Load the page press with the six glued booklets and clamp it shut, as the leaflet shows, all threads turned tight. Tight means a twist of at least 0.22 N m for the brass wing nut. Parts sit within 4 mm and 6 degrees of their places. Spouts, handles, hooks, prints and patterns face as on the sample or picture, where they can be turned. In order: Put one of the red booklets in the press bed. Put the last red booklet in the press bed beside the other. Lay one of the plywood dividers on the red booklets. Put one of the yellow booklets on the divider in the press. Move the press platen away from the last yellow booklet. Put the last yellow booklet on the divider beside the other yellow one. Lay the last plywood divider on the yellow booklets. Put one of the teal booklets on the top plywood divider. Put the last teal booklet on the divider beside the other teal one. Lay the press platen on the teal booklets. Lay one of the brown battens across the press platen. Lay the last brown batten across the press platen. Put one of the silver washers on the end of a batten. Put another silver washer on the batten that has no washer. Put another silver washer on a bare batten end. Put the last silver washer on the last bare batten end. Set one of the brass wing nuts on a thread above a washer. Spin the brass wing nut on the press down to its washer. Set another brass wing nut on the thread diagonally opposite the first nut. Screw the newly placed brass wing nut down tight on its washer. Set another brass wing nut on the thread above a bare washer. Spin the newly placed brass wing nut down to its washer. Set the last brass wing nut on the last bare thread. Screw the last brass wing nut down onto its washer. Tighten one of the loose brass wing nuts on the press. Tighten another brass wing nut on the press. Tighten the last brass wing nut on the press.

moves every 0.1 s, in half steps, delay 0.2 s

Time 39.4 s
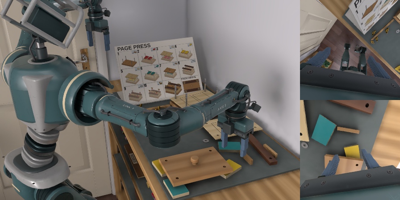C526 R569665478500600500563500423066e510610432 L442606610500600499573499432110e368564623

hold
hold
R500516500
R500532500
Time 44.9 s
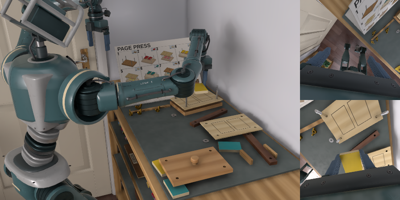C526 R547641579499600499597502524053e525606511 L442606610500600499573500432110e368563624

R476526586500476500500
R482544570502482500500
R488560546502488498500
R494566526500492498500
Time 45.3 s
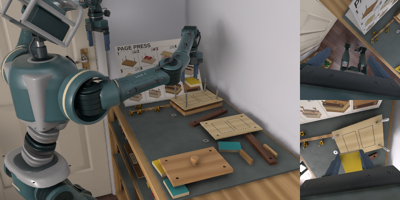C526 R541645596499600499592502540053e515606530 L442606611500600499573500432110e368563624

R498556510
R500540502
R502522500
hold
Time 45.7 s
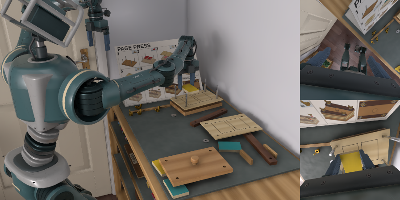C526 R540658602499600499589501545053e513611533 L442606610500600499573500432110e368563624

R500502500
hold
hold
hold
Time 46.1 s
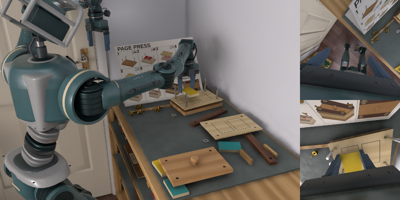C526 R540660602499600499590501545053e513612533 L442606610500600499573499432110e368563624

R500508498
R500520498500500498500
R500532498498500498500
R500534500
R500528500
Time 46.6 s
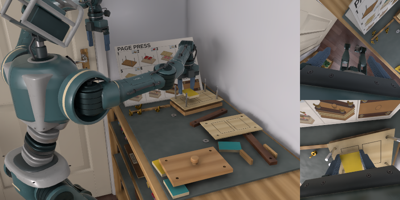C526 R540664601500600498590501545053e513614532 L442606610500600499573499432110e368563624

R502518500500500498510
R502510500500500500509
R500504500500500500500
hold
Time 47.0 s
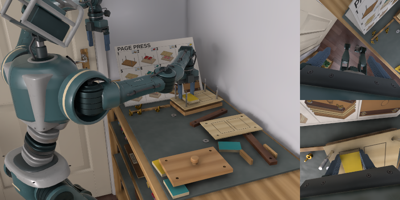C526 R540668601501600498590500545061e513616532 L442606610500600499573499432110e368563624

hold
hold
R500484500e502486498
R498466496500500500484e508476494
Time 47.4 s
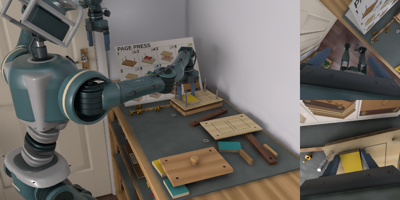C526 R540668601501600498590500545062e513616532 L442606610500600499573499432110e368563624

R498452482500502500500
R498452460
R498466430
R496486406500502502500
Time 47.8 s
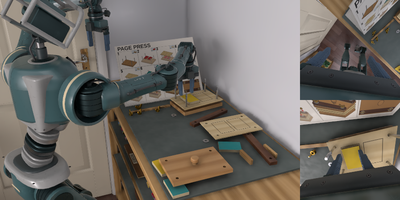C526 R540659597501600498590500544046e517612527 L442606611500600499573499432110e368564623

R496494396500504502500
R496496394
R494496394500504502500
R494496394
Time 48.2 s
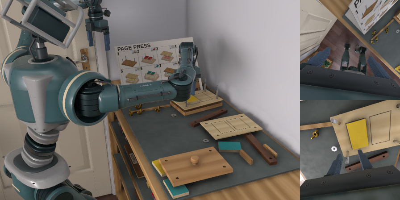C526 R539657573501600498591500542046e528614503 L442606610500600499573499432110e368564623

R496496394500504500500e510494396
R496496394
R496496394500504502500
R496496394
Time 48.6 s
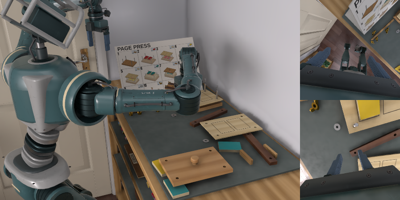C526 R538656550501600499592499539046e530614479 L442606610500600499573499432110e368564623

R496496394498502502500
R498494394498504500500
R498494396
R496496396500502500500
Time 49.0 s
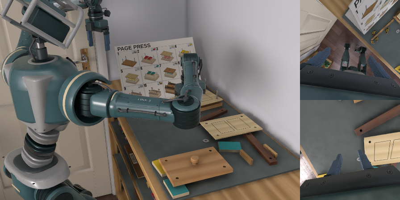C526 R538655527501600499593500537046e526614457 L442606610500600499573499432110e368564623

R496496394500504502500
R496494394
R496496394500502500500
R496496394500504500500
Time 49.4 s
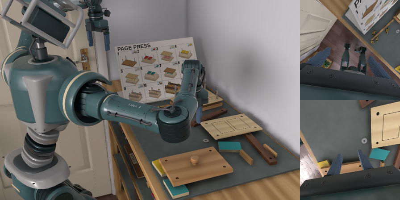C526 R537654504500600499594500535046e514611436 L442606610500600499573499432110e368564623

R496494396
R496494398498502500500
R498498408498502500500e432494452
R498502424
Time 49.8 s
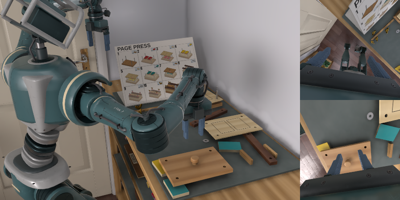C526 R536653484500600499594500533046e497607420 L442606610500600499573499432110e368564623

R500512452500502500500
R500522476
R500518492
hold
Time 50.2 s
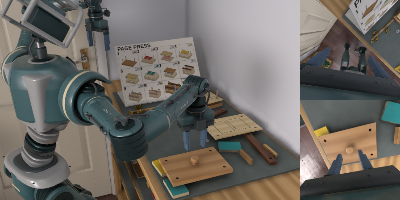C526 R536655472500600499595500532046e488607415 L442606610500600499573499432110e368564623

hold
hold
R500514502
R500532502
R500544500
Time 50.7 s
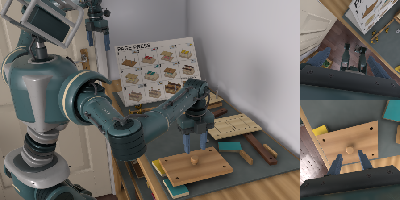C526 R536656472500600499595500532046e488606415 L442606610500600499573499432110e368564623

R502548500500502502500
R500540500
R500528500
hold
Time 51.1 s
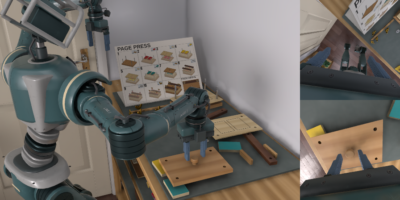C526 R536666472499600499595501531046e488606415 L442606610500600499573499432110e368564623

R500504500
hold
R500500500498500500474
hold
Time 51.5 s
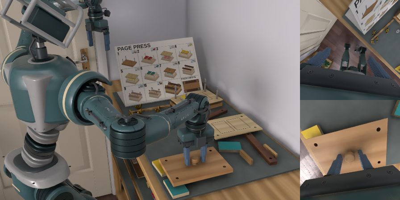C526 R536668472499600499595501531046e488605415 L442606610500600499573499432110e368564623

hold
hold
hold
hold
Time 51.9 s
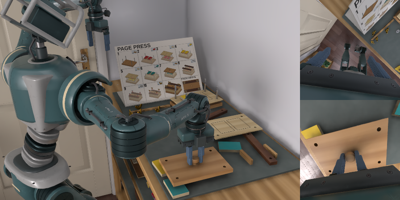C526 R536668472499600498595502531027e489605415 L442606610500600499573499432110e368564623

hold
R500500500502500500490
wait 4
R500484500
R502468500
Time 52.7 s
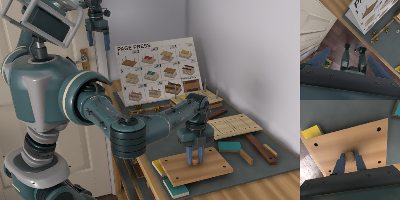C526 R536668472499600499595502531027e489605415 L442606610500600499573499432110e368564623

R506450502500498498500
R512442504
R526452510e526510514
R540472514
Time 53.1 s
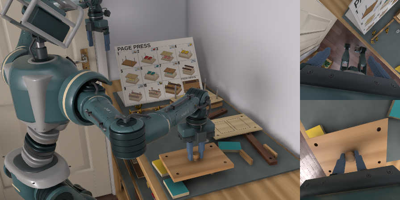C526 R536660473499600499595501532027e489605415 L442606610500600499573500432110e368564623

R534498510
R518514504
R506512500
R502504500
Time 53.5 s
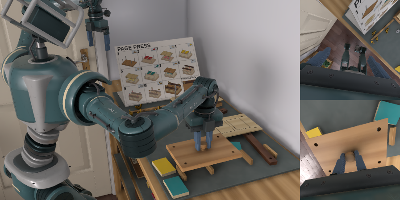C526 R543657475499600499595501532027e494607418 L442606610500600499573500432110e368564623

hold
hold
R498512500
R498524502
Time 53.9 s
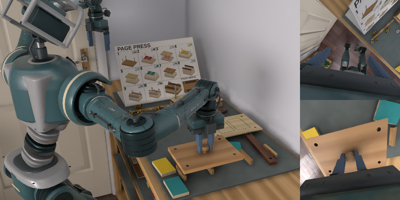C526 R544658475499600499595501532027e495607418 L442606610500600499573500432110e368564623

R500534502
R500538500
R500530500
R500520500500502500510
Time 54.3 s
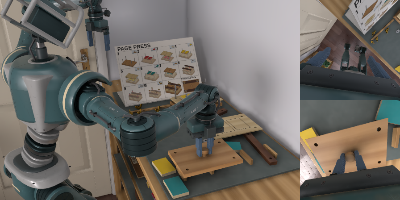C526 R544664475499600499595501532027e495606418 L442606610500600499573500432110e368564623

R500510500500502500509
hold
hold
hold
